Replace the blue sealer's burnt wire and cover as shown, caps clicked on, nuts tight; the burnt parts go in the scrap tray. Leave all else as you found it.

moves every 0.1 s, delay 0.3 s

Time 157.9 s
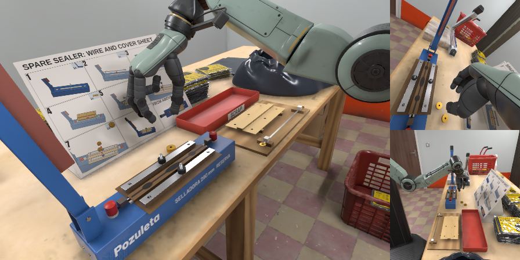C528 R478550370500600500409500459036t520528649i531584650m508584650r487549580e566525339

R500501500
hold
hold
hold
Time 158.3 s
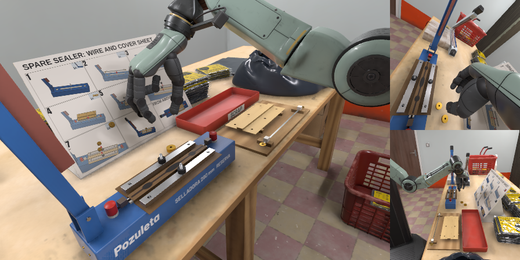C528 R477550370500600500409500459036t520528649i531584650m508584650r487549580e566526339

Rt500499501i500502501m500499500
Rt500490502i498512503m499491496
Rt500476502i496527502m498477475
Rt500466499i492532499m499470453
Rt500469497i493528496m501481451
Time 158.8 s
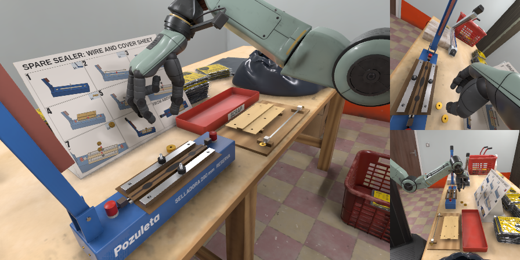C528 R478550370500600500409500459038t519528649i531585651m508583650r487549580e566526339

Ri493515496m501493472
Rm501498489
Rm500500494
hold
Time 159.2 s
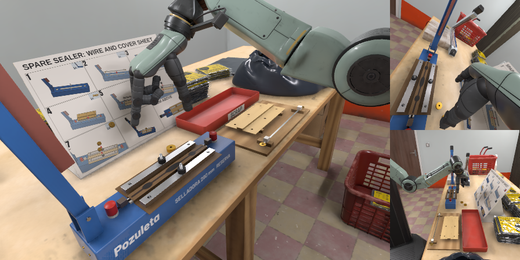C528 R478550370500600500409500459077t519491649i523622650m507553598r487549580e566526339

R501500497t500507501i499496501
R503501491t500511501i499493501
R505503487499500500500t500513501i500490501
R505503486t500511500i500490500
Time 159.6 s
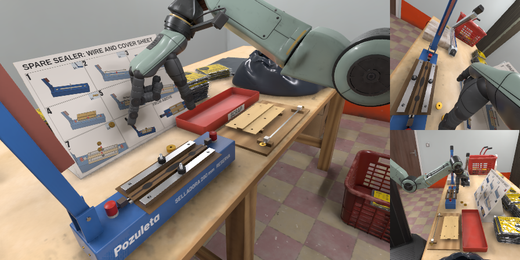C528 R478550370500600500409500459082t519487648i520625648m508553590r487549580e566526339

R505502486499500499500t500511500i500490500
R504502486t500510499i500490500
R504502486499500499500t500510494i500490498
R505503486t501511486i500490492
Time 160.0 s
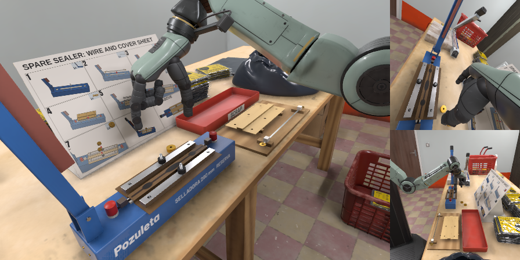C528 R479551364500600499409500459060t520503649i519612650m508553590r487549580e568529336

R505503486499500500500t502510483i501490487
R505502486499500500500i502491484
R505503486t501505493i502491489
R504503486499500499500t501507497i502491494
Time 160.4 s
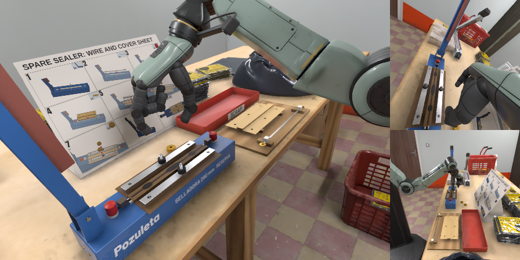C528 R481552358501600498409500459038t520518639i520597644m508553590r487549580e570531333

R504502486498500499500t500509498i501490498
R505502487t500508499i501494499
R505503487i500495500
R504503487499500500500t500501500i500498500
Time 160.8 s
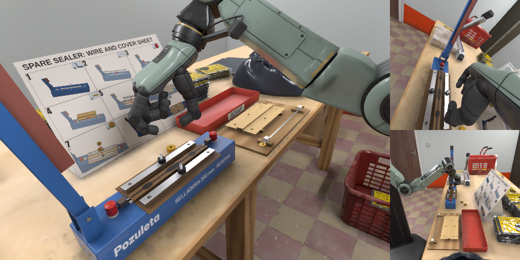C528 R483553352502600496409500460024t522526629i522585631m508553590r487549580e572534329

R504505488
R503506491499500499500t500501500
R502507493t501500500i500498500
R502508495t501503499i501495499m500500497r500500498
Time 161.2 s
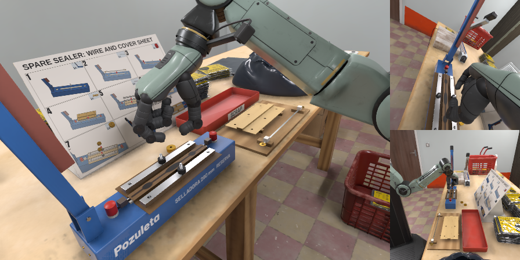C528 R485554346502600495408500460015t522532629i523579630m508553590r487549580e574537326

R502509496t501500500i500499500m501500500r500499500
R501510497t500501500i500501500m500500501r500500501
R500509499r500500501
hold
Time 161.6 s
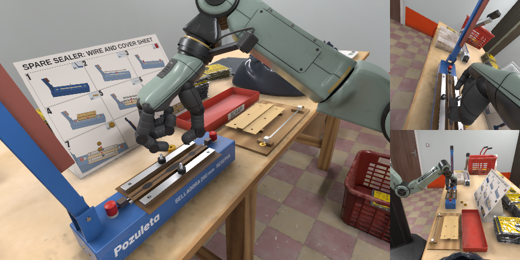C528 R486558343503600494408500460012t523533628i524577630m508553588r487549579e576538324

hold
hold
hold
hold
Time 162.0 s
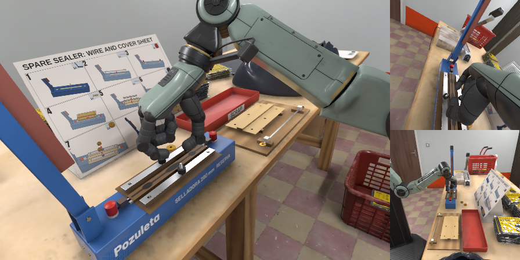C528 R486561343503600494409500460013t523534628i523578630m508553590r487548580e577539323

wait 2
R502506496
R504512492499501500500
R504513493
R502512496
R501512498
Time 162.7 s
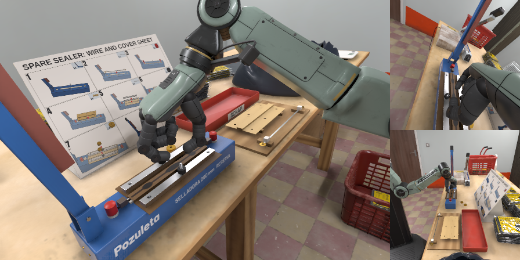C528 R487563341503600494408500460013t523534628i523579630m508553590r487548580e578539322

R500511499
R500507500
hold
hold
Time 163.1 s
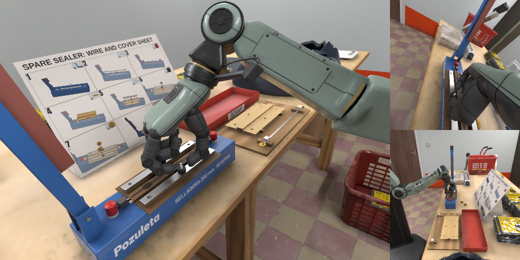C528 R487568340503600493408500460013t523534628i523578630m508553590r487548580e581541320

hold
Rt499503500i500497500
Rt499505500i500495500
hold
Rt500503500i500495500
Ri501495500
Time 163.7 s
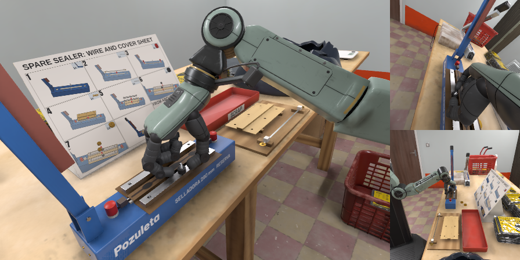C528 R487569340503600493408500460012t522534629i523578630m508553590r487548580e582542320

Ri501495500
Rt500502500i500495500
Rt501499499i500499499
Rt501501498i500498498m500500497r500500498
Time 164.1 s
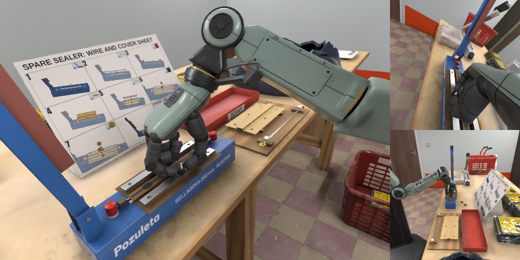C528 R487569340503600493408500460004t522539629i524572631m508553590r487548580e582542320

Rt501503498i501497498m500500496r500500496
Rt500503499
Rt500504499i500496499m500500496r500500496
Ri500496499m500500496r500500497
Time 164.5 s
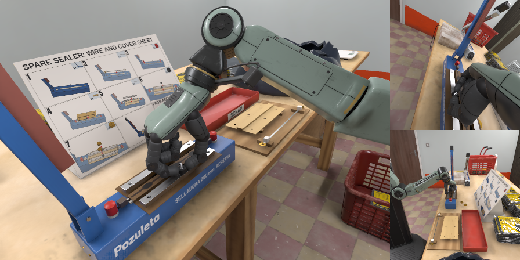C528 R487569340503600493408500460004t522538628i524570630m508553589r487548579e581542320

Rt500504499m500500496r500500497
Ri501496498m500500496r500501497
R500498500t501504499m500500496r500501497
R500494500r500501497
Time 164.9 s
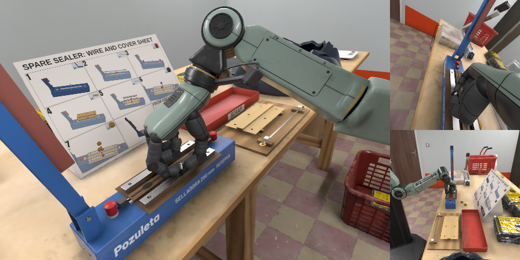C528 R487569340503600493408500460002t522539628i524569630m508553583r487548574e581542320

R500492500m500500497r500501497
R500491500
R500491500m500501498r500501498
R500491500
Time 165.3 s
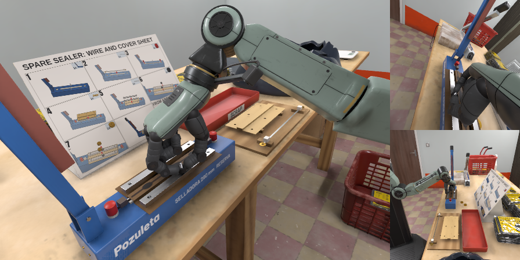C528 R487568340503600493408500460002t522540628i525569631m508553579r487550571e581542320

R500491500
R500490500
R499487501
R497482503
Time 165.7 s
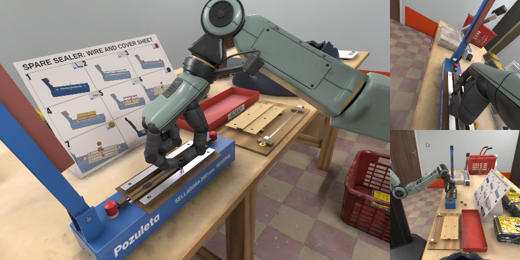C528 R487564340503600493408500460003t522540628i525569631m508554576r487551568e580541321

R487484511500501500500
R473491522500503500500
R464498529500504500500
R461500531500505500500
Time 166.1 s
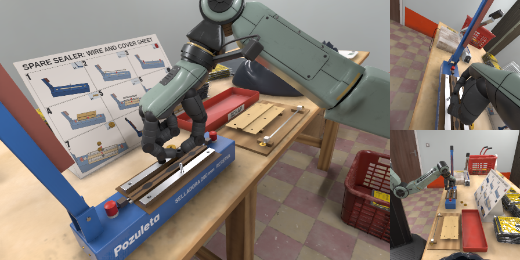C528 R487558340503600493408500460003t522540628i525569631m508554576r487551568e578539322

R464503529500505501500
R469509525501504501500
R477518518501503501500
R485525512
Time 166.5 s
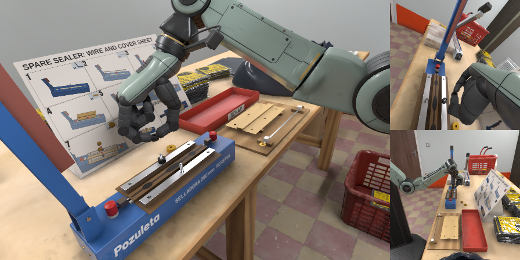C528 R473556352503600493406501466003t522540628i525569631m508554576r487551568e566531330

R492532507
R497538503
R500540500501501501500
R501537499
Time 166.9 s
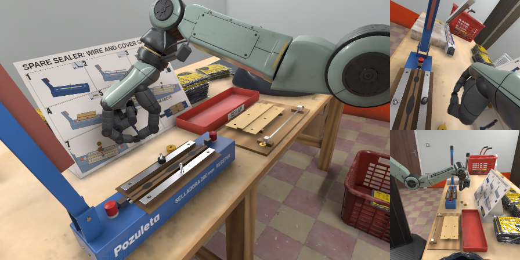C528 R462563361503600492405501469003t522540628i525569631m508554576r487551568e560523335

R501530499
R501520500
R501512500
R500509500
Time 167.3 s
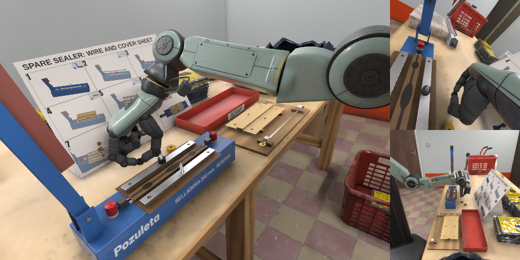C528 R461580361503600493405501470003t522540628i525569631m508554576r487551568e560524334

R500507499
hold
hold
hold
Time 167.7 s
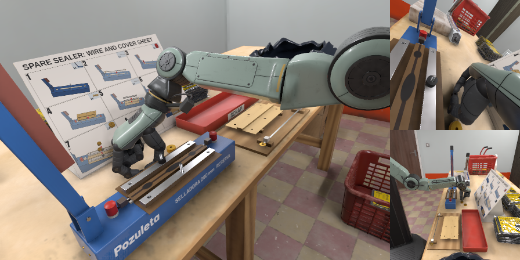C528 R462587361502600493405500470003t522540628i525569631m508554576r487551568e561525334

R501502500
R501503500
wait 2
Rt500503500r500501500
Rt500501500i500499500
Rt500499500i500501500r500499500
Rr500499500
Rt500499500i500501500
Rt500499500i500502500
Rt500496500i499504500
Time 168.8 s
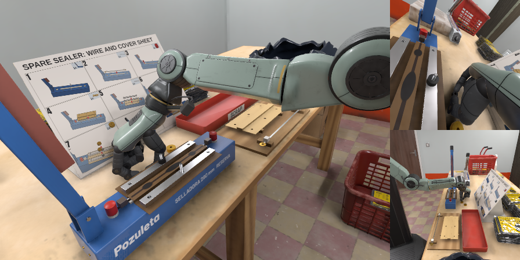C528 R461587361502600493405500470004t522539628i525570630m508554576r487551568e561525334

Rt500492501i498510501m500499504r500499503
Rt500492501i498511501m500499508r500499506
Rt500494501i498510501m500498509r500500508
Rt500496501i499506501m500500507r500499507
Rt500502501i500501501m500500506r500499506
Rt500501500
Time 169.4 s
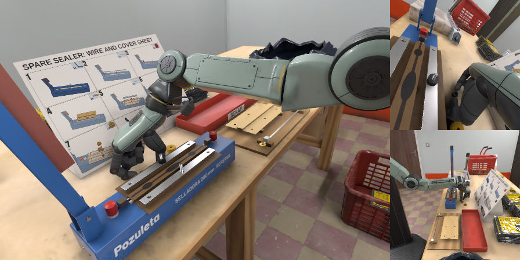C528 R461587361502600493405500470014t522532628i523577629m508553580r487550571e561525334

Rt500503500i500497500m500500499r500500499
Rt500503499i500495499m500500496r500500496
R501501500t500503499
R501491500t500503500i500497500m500500496r500500497
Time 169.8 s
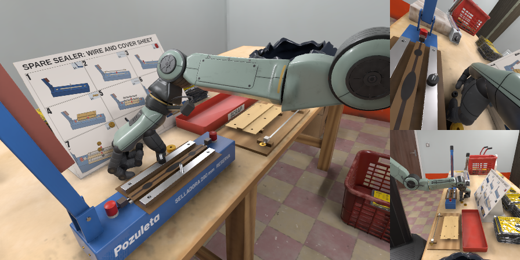C528 R461587361502600493405500470016t522531628i523581630m508552589r487549579e561525334

R500477500t500503500i500498500m500500496r500500497
R500463500t500500501i500502501m500500505r500500505
R500455499
R501453499
